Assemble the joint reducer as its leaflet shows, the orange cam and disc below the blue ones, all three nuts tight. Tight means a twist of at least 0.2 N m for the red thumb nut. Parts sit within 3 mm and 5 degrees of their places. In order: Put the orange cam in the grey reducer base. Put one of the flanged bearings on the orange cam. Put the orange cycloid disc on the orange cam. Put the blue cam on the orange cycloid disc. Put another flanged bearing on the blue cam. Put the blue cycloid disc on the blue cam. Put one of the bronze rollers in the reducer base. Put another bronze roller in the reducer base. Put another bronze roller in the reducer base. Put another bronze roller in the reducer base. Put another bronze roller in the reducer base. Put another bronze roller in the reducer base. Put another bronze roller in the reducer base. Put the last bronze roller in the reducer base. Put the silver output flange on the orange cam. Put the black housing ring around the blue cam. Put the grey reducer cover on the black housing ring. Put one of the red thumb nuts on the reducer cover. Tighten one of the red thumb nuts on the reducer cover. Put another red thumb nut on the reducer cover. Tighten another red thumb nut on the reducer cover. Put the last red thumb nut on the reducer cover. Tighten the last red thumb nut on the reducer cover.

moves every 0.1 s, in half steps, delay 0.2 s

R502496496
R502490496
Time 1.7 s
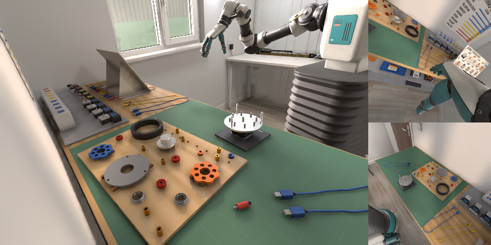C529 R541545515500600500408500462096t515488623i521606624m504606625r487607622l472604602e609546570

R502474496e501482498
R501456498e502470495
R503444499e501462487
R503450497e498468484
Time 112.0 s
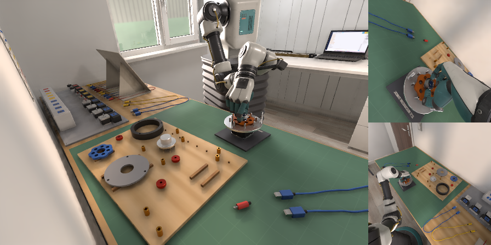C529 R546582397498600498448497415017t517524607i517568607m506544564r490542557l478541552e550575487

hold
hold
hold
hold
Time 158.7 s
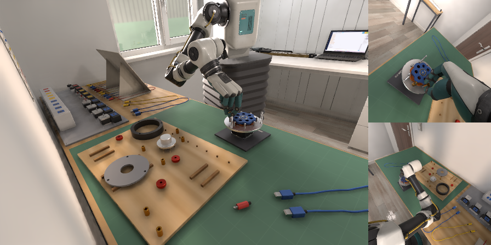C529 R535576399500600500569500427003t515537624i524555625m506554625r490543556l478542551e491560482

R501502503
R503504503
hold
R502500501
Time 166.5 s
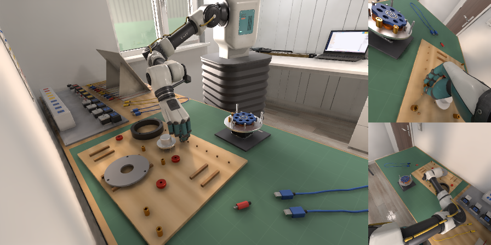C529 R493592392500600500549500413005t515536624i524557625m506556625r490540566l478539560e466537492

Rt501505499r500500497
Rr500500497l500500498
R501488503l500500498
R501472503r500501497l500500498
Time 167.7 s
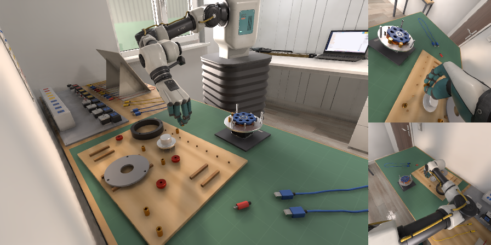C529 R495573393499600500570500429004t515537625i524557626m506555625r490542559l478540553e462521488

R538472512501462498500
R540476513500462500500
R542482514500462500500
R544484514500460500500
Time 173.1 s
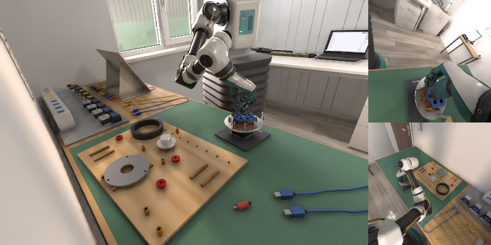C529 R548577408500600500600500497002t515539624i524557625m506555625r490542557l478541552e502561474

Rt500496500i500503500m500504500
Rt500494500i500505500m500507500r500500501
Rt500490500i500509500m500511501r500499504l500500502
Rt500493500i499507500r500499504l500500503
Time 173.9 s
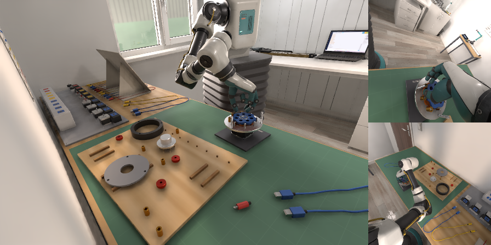C529 R548577408500600500600500497023t515528624i524566625m506566625r490540563l478540556e502561474

hold
R501490503
R501470503
R495450502500498500500
R474438501500494500500
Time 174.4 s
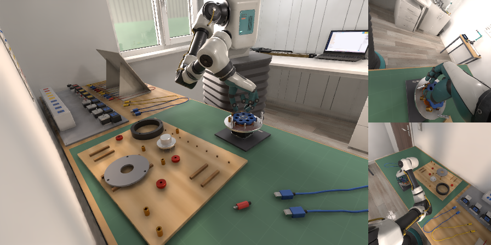C529 R548573408500600500600500497023t515528624i524566625m506566625r490540566l479539559e502561473

R446440501499492502500
R416462503500492500500
R395486501500492500500
R386506502502492501500
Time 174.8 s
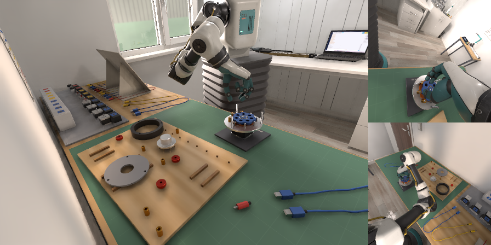C529 R537564407500600500600500502023t515528624i524566625m506566625r490540566l479539559e490551471

R389516501500490500500
R393524501500490500500
R395528501500490500500
R403532502500492500500
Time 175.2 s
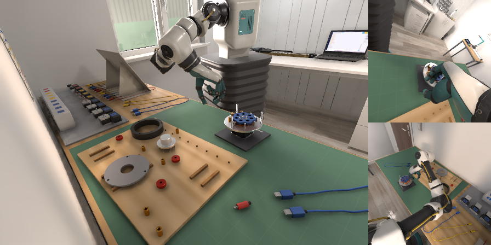C529 R514568407500600500600500508023t515528624i524566625m506566625r490540566l479539559e475538477

R414530502500492500500
R426528502
R442522502499494502500
R454518502
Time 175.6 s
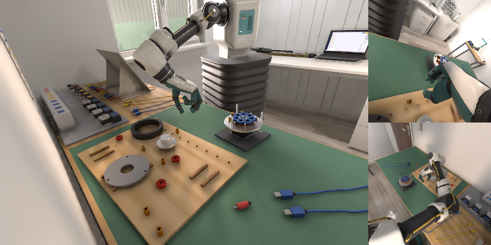C529 R494575407500600500599500514023t515528624i524566625m506566625r490540566l479539559e472534479

R467512503502496501500
R484506503
hold
R501496503499500502500
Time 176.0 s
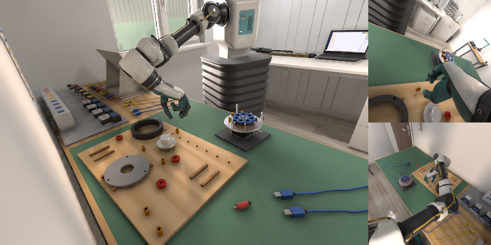C529 R488578407500600501599499516023t515528624i524566625m506566625r490540566l479539559e473535477

hold
hold
hold
hold
hold
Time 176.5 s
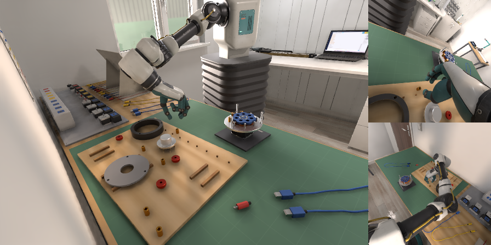C529 R488578407500600501599500516023t515528624i524566625m506566625r490540566l479539559e473534478

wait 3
R503508503500514500500
R503520503498528499500
R500526504498534499500
R501524503498536499500
R501526503500532500500
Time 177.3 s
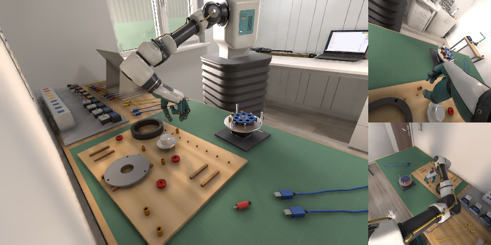C529 R488583407500600500600500498023t515528624i524566625m506566625r490540566l479539559e469532482

R501526503500528500500
R502528501
R502526501497506501500
R504522501
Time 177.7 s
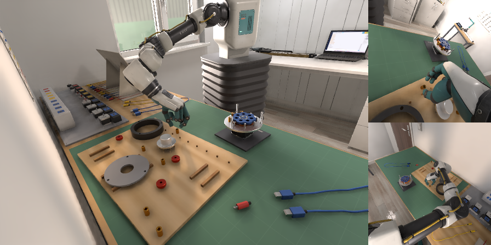C529 R488589407500600500598500482023t515528624i524566625m506566625r490540566l479539559e465529487

R501514503
R503506503
R501500503
hold
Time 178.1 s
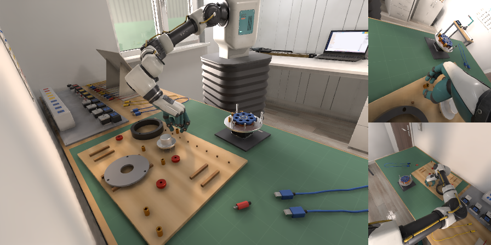C529 R488592407500600499598500482023t515528624i524566625m506566625r490540566l479539559e466532487

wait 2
Rt500505500i500495500m500496500
hold
Ri500495500m500496500
Rt500504500i500494500m500496500
Rt500504500i500495500m500496500
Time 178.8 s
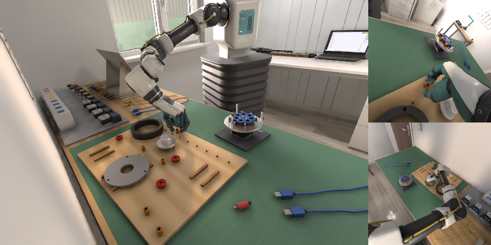C529 R488592407500600499598500482015t515532624i524561626m506563625r490540566l479539559e466532487

Rt500504500i500494500m500496500
Rt500504500i500494500m500496500
Rt500504500i500494499m500496500
Rt500499500i500499499m500496500
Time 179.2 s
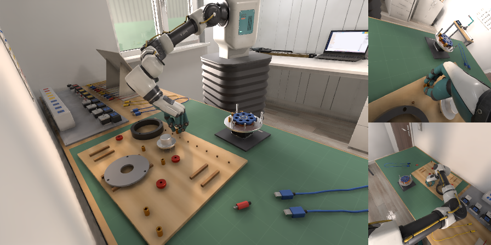C529 R488592407500600499598500482006t515536624i524555626m506558625r490540566l479539559e466532487

Rt501504499i499497499m500499500r500500499
Rt501509497i499497499m500498498r500500497l500500498
Ri499496499
Rt501507498r500500497l501500497
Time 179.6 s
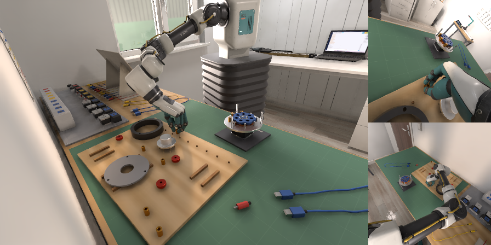C529 R488592407500600499598500482004t515536625i524553626m506556626r490540566l479539559e466532487

Rm500496499r500500497
R503488503l501501498
R503472503r500500497l500500498
R501450503
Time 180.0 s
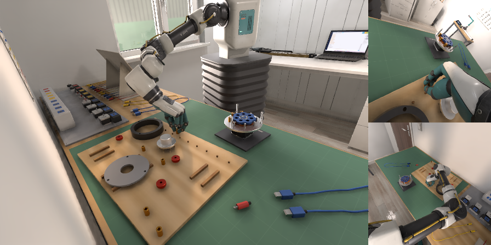C529 R488592407500600499598500482002t515538624i524552625m506557625r491540562l479539556e466532487

R501432503t500505498m500496498r499501498l500501498
R507418494
R514408480
R531418463
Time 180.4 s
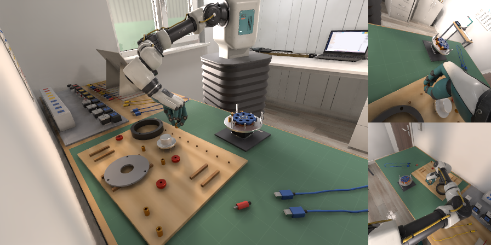C529 R488580406499600499598500482002t515538624i524552625m506557625r490541559l479541554e462522487

R552442451r500501499
R579462461503502499500t500507498m500496498l500500499
R597470487t500508498i499497499r500501498
R600478506499510502500m500495498r500501498l500500498
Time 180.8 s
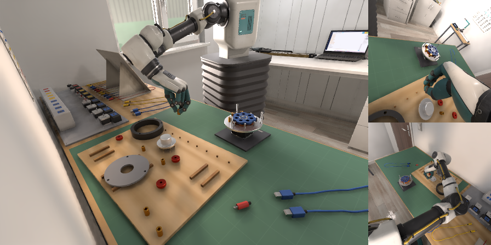C529 R498567398500600500598500481002t515538624i524552625m506557625r490541559l479541553e471532478

R598482500497524501500t500506498m500496498
R594488488498536499500t499505498i499498499r500501500
R589490478501538498500t499505499r500500501l501500501
R587496473500538500500
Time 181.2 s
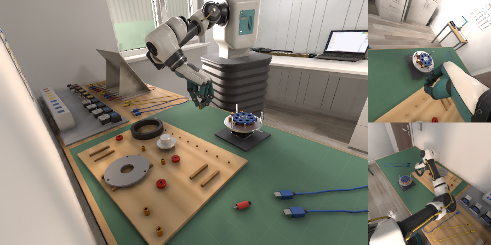C529 R517564397499600500594500467001t515538624i524552625m506557625r490542557l478541551e477540476

R585504472500536500500t500505499i500498500
R572518480498532499500
R550532487498528499500t501507498
R527538495499520502500t500506498
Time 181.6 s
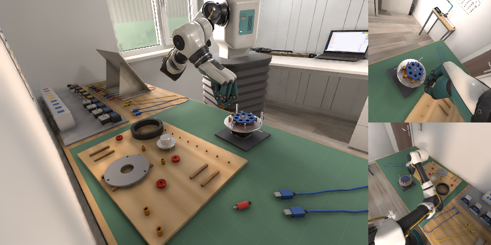C529 R534565392500600500583500444002t515538624i524552626m506557625r490542558l479541552e494554471

R511534500
R504524501t500505498
R501510503
R501500503498500499500
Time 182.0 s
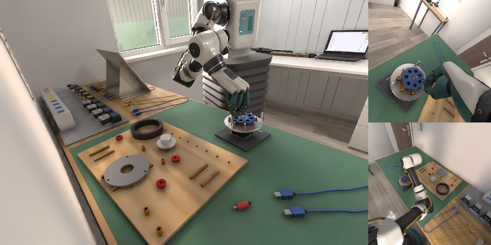C529 R537572391500600500578501437001t515538624i524552626m506557625r490542558l479541552e501559473

hold
hold
hold
hold
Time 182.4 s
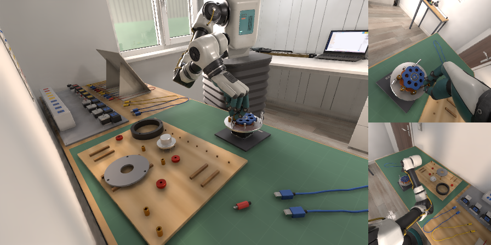C529 R537573390500600500578500437002t515538624i524552626m506557625r490542558l479541552e500559473

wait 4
R503500503
R500504504
R500508504
R500506504
R501504503
R501502503
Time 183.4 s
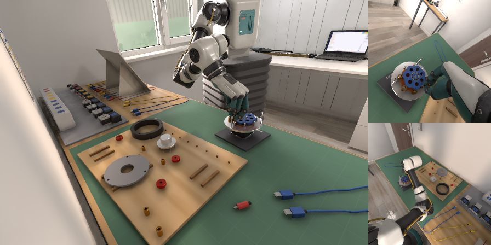C529 R537575391500600500578500437002t515538624i524551626m506557625r490542558l479541552e500560474

R501502503
R503502503
R501504503
R501504503t500507498m500495498
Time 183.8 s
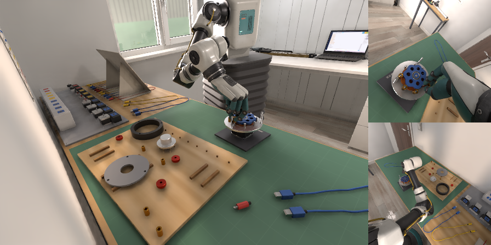C529 R537576391500600499578500437001t515538624i524551626m506557625r490542558l479541552e500560475

R501500503t500505498m500496498
R501498503
Rt500505499
hold
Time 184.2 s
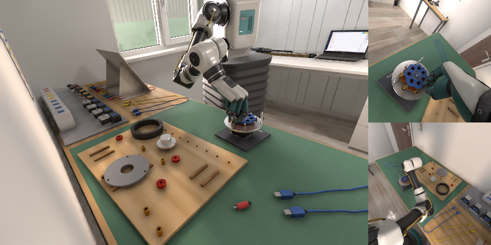C529 R537577391500600500578500437001t515538624i524551626m506557625r490542558l479541552e500561475

hold
Rt500503499i500499500m500498499
Rt500500499i500499500m500499500
Rt500498500i500502500m500502500
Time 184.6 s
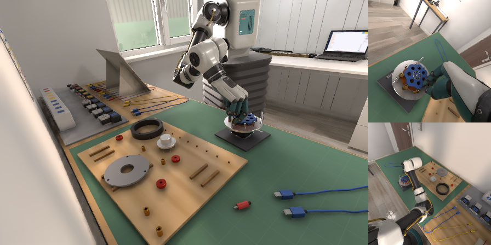C529 R537577391500600500578500437002t515538624i524551626m506557625r490542558l479541552e500561475

Rt500496500i500504500m500504500
Rt500490500i501514499m500510500r500500502l500499502
Ri500516500m500511500l500500503
Rt500495500i499515499m500505500l500499503
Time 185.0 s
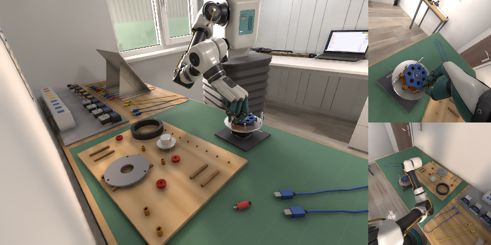C529 R537577391500600500578500437007t515535624i524553626m506560625r490542558l479541553e500561475

Ri499505500r500500502l500500503
Ri499499500m500498500r500497504
Rl500500502
R501484503r500498503l500500502
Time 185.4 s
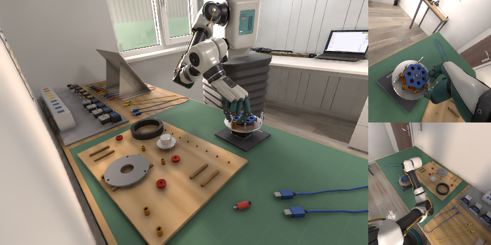C529 R537577391500600500578500437025t515528624i524568625m506567625r490542561l478540556e500561475

R501464503500502500500r500500502
R491446496500510500500
R473436488500522500500r500501501l501499501
R448446479500530500500r500501501
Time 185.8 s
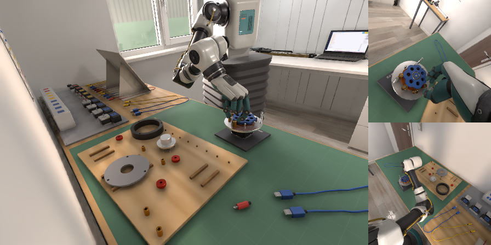C529 R537571391500600500576500435023t515528624i524566625m506566625r490540565l478540558e499559473

R425468468500536500500
R410492462500538500500
R406504461500538500500
R406512461500538500500
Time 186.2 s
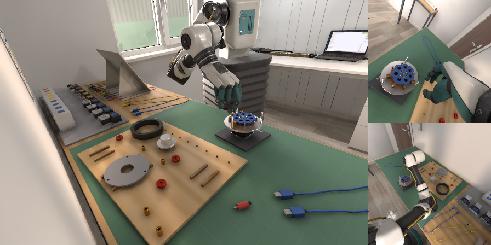C529 R525564385500600500561500421023t515528624i523566625m506566625r490540566l479539559e491552472

R408518461499538502500
R410522460499538502500
R410526460499538502500
R415528464497536501500
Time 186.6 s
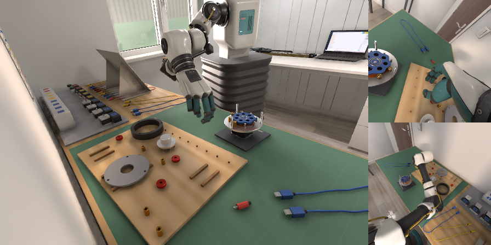C529 R505568376500600501538500407023t515528624i523566625m506566625r490540566l479539559e487548472

R422526469497534501500
R433524473499530502500
R445520477499526502500
R456518481499520502500
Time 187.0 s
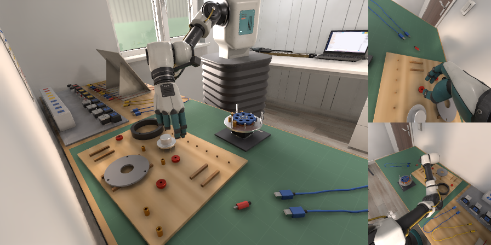C529 R486575368501600500511500401023t515528624i523566625m506566625r490540566l479539559e489547469

R465512485499516502500
R478506492499510502500
hold
R499498502
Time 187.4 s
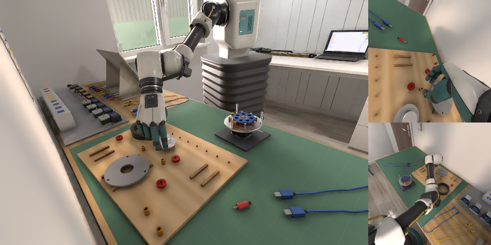C529 R478578364500600501499501400023t515528624i523566625m506566625r490540566l479539559e492546466

hold
hold
hold
hold
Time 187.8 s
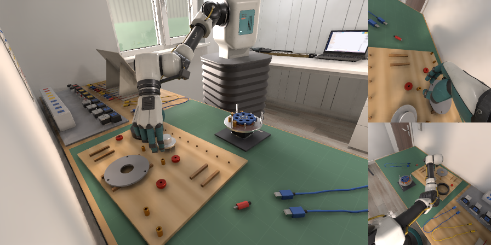C529 R478578364500600500499500400023t515528624i523566625m506566625r490540566l479539559e492546466

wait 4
R501514503
R501534503
R502542505
R500536504
R500530504
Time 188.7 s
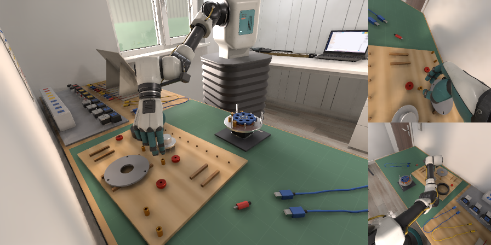C529 R478584364500600500499500400023t515528624i523566625m506566625r490540566l479539559e493547466

R501526503
R503520503
R503514503
R501506503
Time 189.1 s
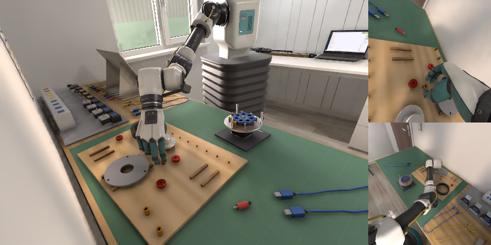C529 R478590364500600500499500400023t515528624i523566625m506566625r490540566l479539559e495549466

hold
hold
hold
Rt500504500i500495500m500496500
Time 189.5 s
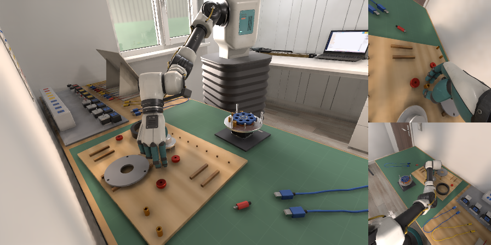C529 R478592364500600500499500400023t515528624i523566625m506566625r490540566l479539559e495549466

hold
Rt500504500i500495500m500496500
Rt500504500i500495500m500496500
Rt500504500i500495500m500496500
Rt500504500i500495500m500496500
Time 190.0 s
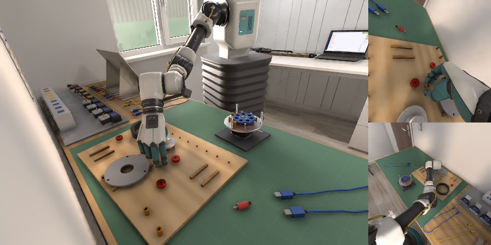C529 R478592364500600500499500400012t515533624i524559626m506561625r490540566l479539559e495549466

Rt500504500i500494500m500495500
Rt500504500i500494500m500495500
Rt500499500i500496500m500495500
Rt500503499i499498499m500499499
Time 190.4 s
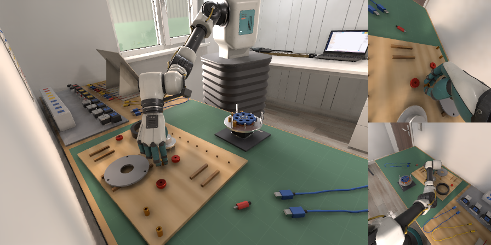C529 R478592364500600500499500400004t515536625i524554626m506556626r490540566l479539559e495549466

Rt501509497i499497498m500499498r500500498l500500498
Rt501512496m500499498r500500497
Rt501510497i499496499m500497499l501500497
Rm500496499r500500497
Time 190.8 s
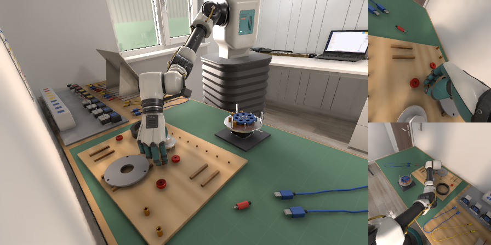C529 R478592364500600500499500400003t515537624i524554626m506557625r490540564l479539558e495549466

R502486505t501507498i499494498m500495498r500500497l501501498
R500470504l500500498
R501450503r500500497l500500498
R501430503
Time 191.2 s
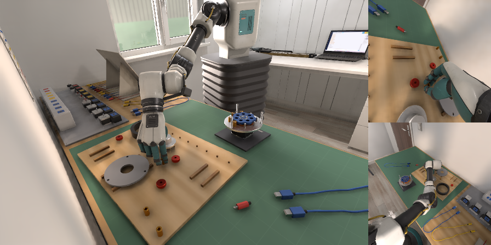C529 R478590364500600500499500400002t515537624i524553626m507556625r490540561l479540555e494549467

R515420510i499497499r500500497l500501498
R539416521
R564432535
R582448543500502500500r499501499l500501498
